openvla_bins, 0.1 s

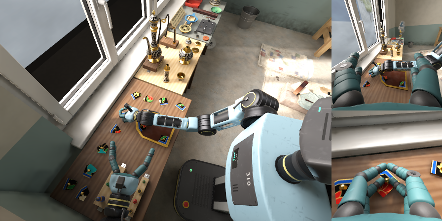R -255 14 938, -74 -12 67, 52 -73 45, 0, tips 19 -6 130, 19 7 130, -19 12 131, -19 -12 131. L -112 135 527, 13 -82 56, 98 19 5, 112, tips 19 66 131, 19 -66 131, -19 -66 131, -19 66 131. Base. Camera 869, 6 -49 -87

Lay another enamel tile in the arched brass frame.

128 126 125 128 128 128 0 128 128 128 128 128 128 128 128 128 128 128 128 128 128 128 128 128 128 255 128 128 128 128 128 128 128 128 128 128 128 128 128 128 128
